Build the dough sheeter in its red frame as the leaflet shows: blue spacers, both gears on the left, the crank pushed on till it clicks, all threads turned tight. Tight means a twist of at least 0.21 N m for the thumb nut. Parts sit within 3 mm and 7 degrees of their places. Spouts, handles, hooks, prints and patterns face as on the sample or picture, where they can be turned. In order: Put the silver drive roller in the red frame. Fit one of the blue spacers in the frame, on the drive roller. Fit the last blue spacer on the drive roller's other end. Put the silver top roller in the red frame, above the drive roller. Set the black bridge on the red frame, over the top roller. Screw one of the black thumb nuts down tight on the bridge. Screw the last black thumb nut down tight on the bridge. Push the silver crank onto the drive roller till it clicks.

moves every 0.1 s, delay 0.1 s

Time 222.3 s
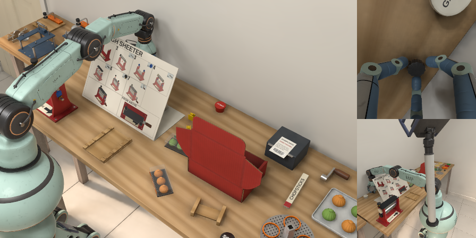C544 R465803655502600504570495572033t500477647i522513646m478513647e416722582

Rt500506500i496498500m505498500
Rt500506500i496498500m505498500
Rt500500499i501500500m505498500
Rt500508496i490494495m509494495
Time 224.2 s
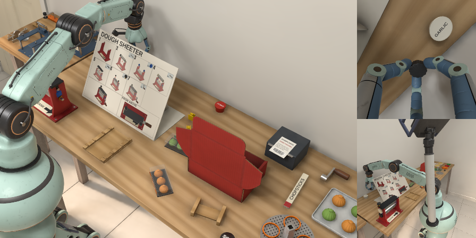C544 R453786657502600504547495588023t500483646i519511646m483510646e410707581

R451479512499464499500t500517491i479488488m519488488
R451478509498464499500t500519490i476486486m522486486
R451476505498464499500t500521489i474485484m524485484
R451475501499464500500
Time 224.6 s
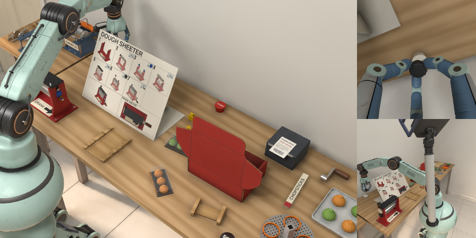C544 R432776662502600503494497600022t500483646i518511646m483510646e399696581

R453474494499464500500
R455472488499464500500
R458472481499464499500
R461474473499464499500
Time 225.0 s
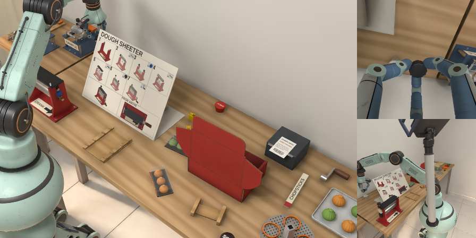C544 R411764659501600503442499582022t500483646i518511646m483509646e389683577

R465476466499464500500
R469478461499463500500
R473482456498464500500
R477486453498464500500
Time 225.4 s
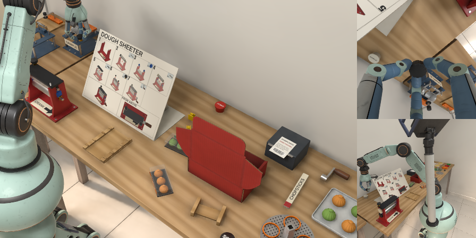C544 R396754644501600503408500539022t500483646i518511646m483509646e381666563

R480490451499464500500
R482493449499464500500
R483496447498464500500
R485500447498464500500
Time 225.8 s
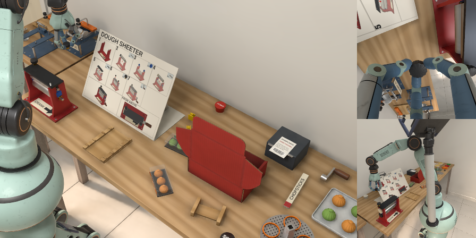C544 R387750622500600502401501485022t500483646i518511646m483509646e376654544

R487504448499464500500
R487506447499463500500
R487508447499464500500
R488510449499465500500
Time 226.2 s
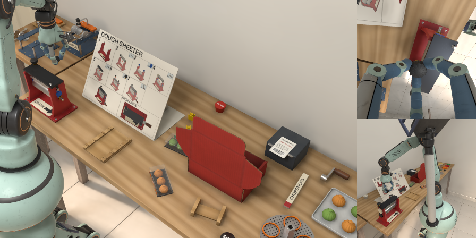C544 R381752598500600501424501435022t500483646i518511646m483509646e373647524

R491510458499470500500
R494508470499479500500
R496505484499488500500t501518490i478486486m522487486
Rt501516492i480487488m519488488
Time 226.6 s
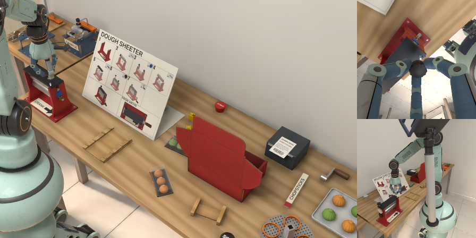C544 R377756582500600500454500411022t500483646i518511646m483509646e371645510

Rt501514493i482488490m517490490
hold
R501500500i482489490
R501501501498500500500
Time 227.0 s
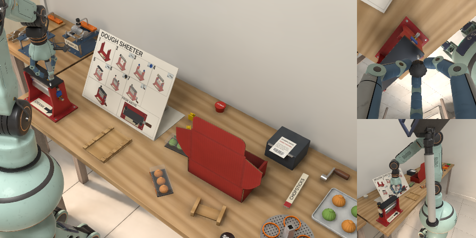C544 R377756582500600500456500410023t500483646i518511646m483510646e371645509

R500503502496500499500
R500505503492500499500
R500506504490500499500
R500505504492500499500
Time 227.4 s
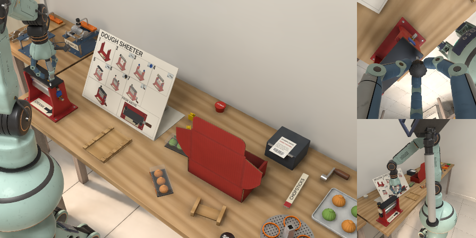C544 R377758582501600491456492411023t500483646i518511646m483510646e371645514

R500504503494500500500
R500504502492500500500
R500505504491500499500
R499505504494500499500
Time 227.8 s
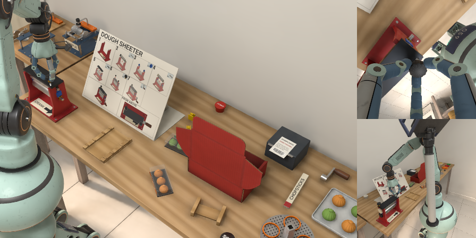C544 R377759583502598479456482412023t500483646i518511646m483510646e372647524

R500504501
R500503498
R500502497
R500502497t501516492i480488489m518489489
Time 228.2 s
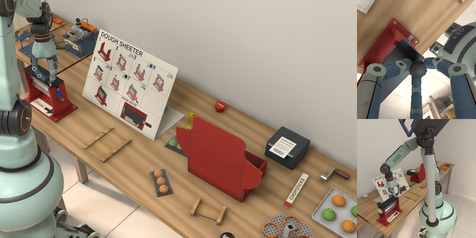C544 R377761583502597476455479413023t500483646i518511646m483509646e373648529

R500502497t501518491i478487487m520487487
R501501495506500501500t501520490i476486485m523486485
R501501494513500501500t501521489i474485484m524486484
R501502493516500501500t501521489i475485484
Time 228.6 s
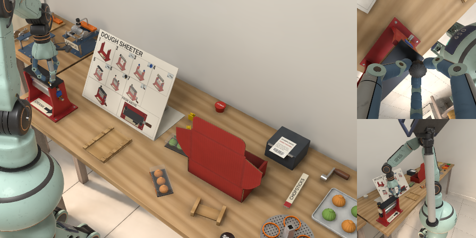C544 R377761583501598482456484412022t500483646i518510646m483509646e372647526

R500503494515500501500t501521489
R500505496510500501500
R500506498
R500506499
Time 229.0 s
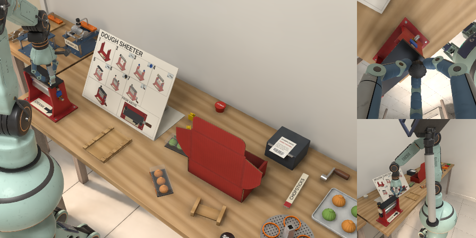C544 R377761581500600500456500410022t500482646i518510645m483509645e371645513

hold
R500506499
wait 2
R500504499
R500500499
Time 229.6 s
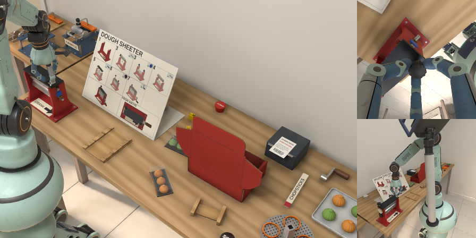C544 R377761582500600500456500410022t500483646i518510645m483509645e371645513

R500494499
R500489500
R500488500t501516492i482489491m517490491
R500493499t501515492i483489491
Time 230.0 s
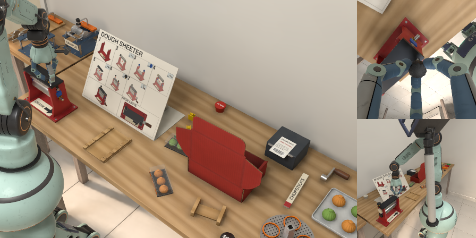C544 R377758581500600500456500410022t500483646i518510645m483509645e371645511

R500496500t501515492
Rt501515492
hold
hold
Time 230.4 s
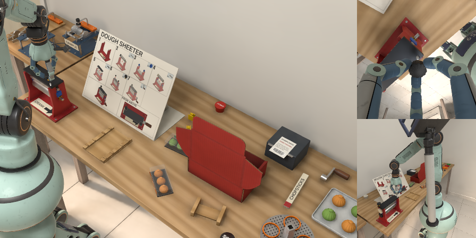C544 R377756581500600500456500410023t500482646i518510646m483509646e371645509

R500501501498500500500
R499503502495500499500
R499505504492500499500
R499507504490500499500
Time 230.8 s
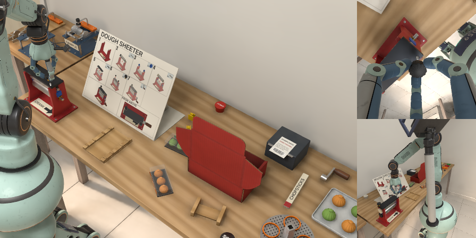C544 R377757582501600494456496410023t500482646i518510646m483509646e371645512

R499506503492500499500
R499504503494500499500
R499504503493500499500
R500505504491500500500
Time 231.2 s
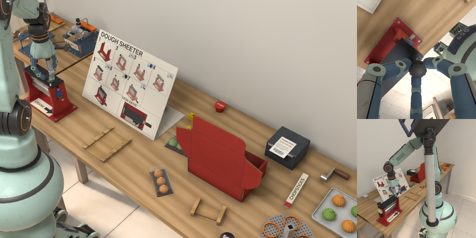C544 R377759583502598483456486412023t500482646i518510646m483509646e372646522

R500505503493500500500
R500504501
R500502498
R500502497
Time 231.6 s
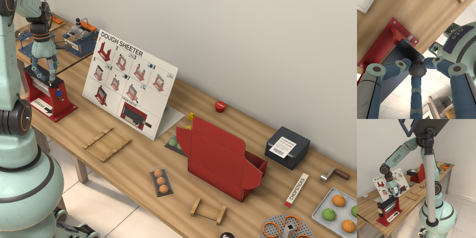C544 R377761584503597475456479413023t500482646i518510646m483509646e373648529

R500502497t501517492i481488489m518489490
R500502497501500500500t501519491i479487488m520488488
R500502495507500501500t501521489i476486485m523486485
R501502493513500501500t501522489i475485485m524486485
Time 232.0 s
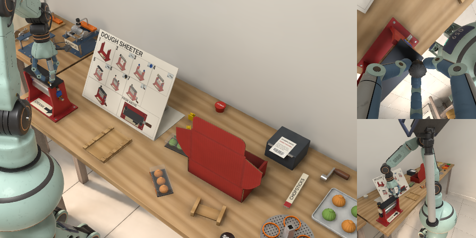C544 R377761583503597477456481412022t500482646i518510646m483509646e372648528

R501502493515500501500t501522489
R500503495515500501500t501521489
R500503498510501501500t501516492i482488490m517490490
R500503500t501515492i482489490m516490491
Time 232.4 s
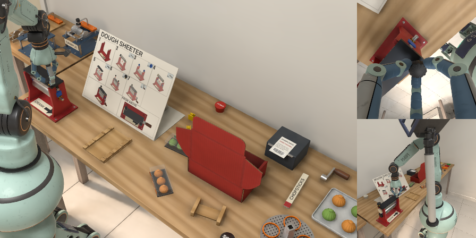C544 R377762581501600498456499410022t500483646i518510646m483509646e372645515

R500502501500500500500t501516492
Rt501518491i480488488m519488489
Rt501519490i477486486m521487487
Rt501521488i475485484m523485485
R499501500500502500500t501521489
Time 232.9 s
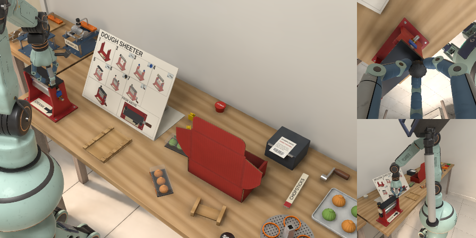C544 R377762581501600499455500410022t500483646i518510646m483509646e371645514

R499501500500511500500t501521489
R500501500500524500500t501521488
R500501500500538500500t501521488
R499501500500548500500t501521489
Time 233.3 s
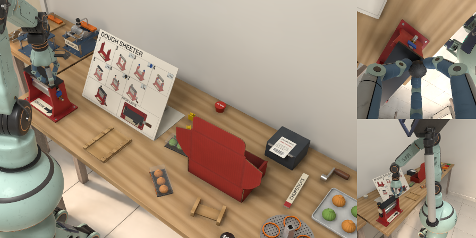C544 R377762581501600499441500420022t500483646i518510645m483509645e371645514

R499501500500552500500t501521488
R499501501500553500500t501522488
R499501501500554500500t501522489i475486485
R499501501501554500500t501522489
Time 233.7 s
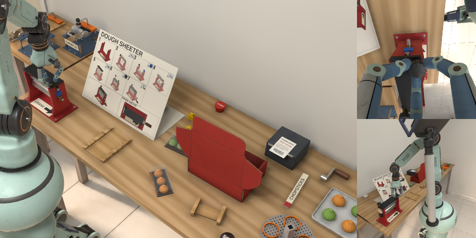C544 R377762581501600499402501482022t500482646i519509645m484509645e371645514

R498501501501553500500t501522488
R498501501500553500500
R498501501500554500500t501523488i475488485m522487486
R498501502501553500500t501523488
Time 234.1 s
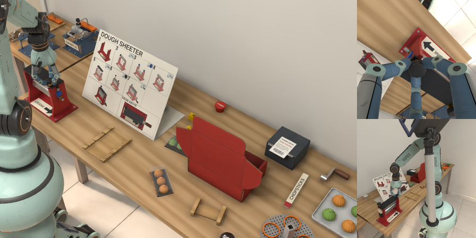C544 R377762581501600499419502558022t500482647i518509645m484508645e371645514

R498501502501554500500t501523488
R499501502501554500500t501523488
R499501502500553500500t501523488i476487486
R499501503501554500500t501523488
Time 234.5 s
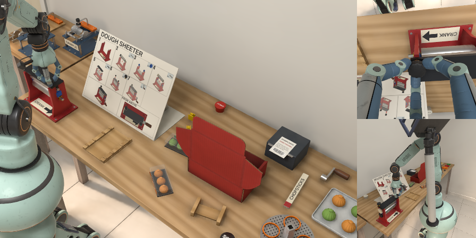C544 R377763581501600499484501599022t500482647i518509645m483508646e371645513

R499501503501554500500t501523488
R499501503501554500500t501523487
R499501503501553500500t501523487m524487485
R499501503501553500500t501523487
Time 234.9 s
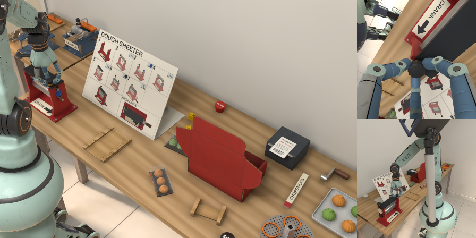C544 R377763581501600499560500580022t500482647i517510645m483508646e371645514

R500501503501553500500t501523488i477486486
R500500503500553500500t501522488
R500500503500554500500
R500501502501554500500t501522488i478485486
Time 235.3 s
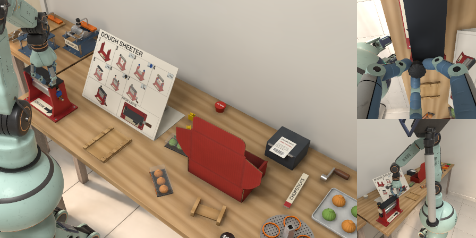C544 R377763581501600499599499513022t500482646i517510645m482508646e371645514

R500501502501554500500t501522488m525487485
R501500502500553500500
R501500502500553500500
R500501502500552500500
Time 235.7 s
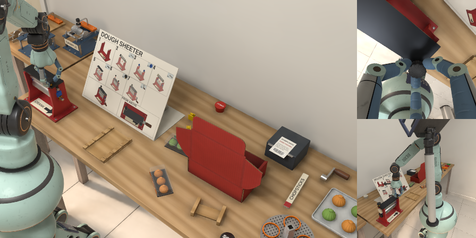C544 R377763581500600499578499438022t500482646i517510645m483509646e371645513

R500500501500546500500
R500500501500537499500
R500501501500521499500
Rt501520489i479486487m521487487
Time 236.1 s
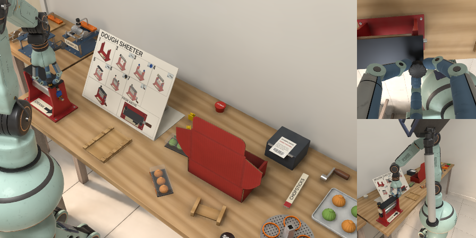C544 R377763581501600499522499402022t500483646i518510646m483509646e371645514

Rt501522488i476485485m524486485
Rt501522488
Rt501517492i482488490m518489490
Rt500506497i493496497m507496497
R500500500500497500500t500499500i501500500m499500500
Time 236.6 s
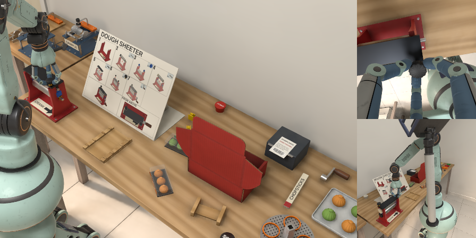C544 R377763581501600499516499401022t500483646i518510646m483509646e371645514

R500501500500488500500t500497500i502501500m497501500
R500501500500478500500t500496500i503501500m497502500
R500500500500465501500
R500500500500454501500
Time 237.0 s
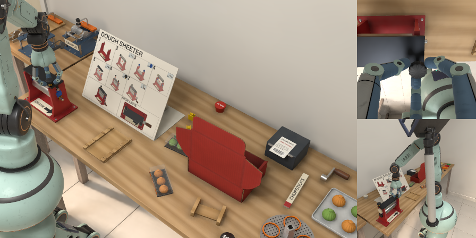C544 R377763581501600499539499408029t500479646i521512646m480511646e371645514

R501500500500450500500i499500500
R500500500499449500500t500498500i499500500
R500500500499449500500
R500500500500449500500
